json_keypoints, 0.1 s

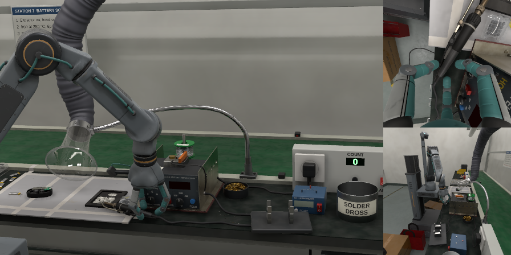R 338 -385 22, 17 9 -98, 92 -36 12, 38, tips 0 -27 146, 23 13 146, -23 13 146. Camera -1143 -949 706, 92 27 -28, 26 -96 -5
{"arm": {"points": [318.5, -395.6, 139.6, 311.6, -374.4, 18.2, 365.1, -395.5, 25.3], "thumb": [0.0, -27.0, 146.5], "index": [23.3, 13.3, 146.5], "middle": [-23.5, 13.3, 146.5]}}

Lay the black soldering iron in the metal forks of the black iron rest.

{"arm": {"points": [318.8, -394.8, 133.6, 312.6, -373.3, 12.2, 366.1, -394.5, 19.6], "thumb": [0.0, -27.1, 146.2], "index": [23.0, 13.4, 146.6], "middle": [-23.0, 13.4, 146.6]}}
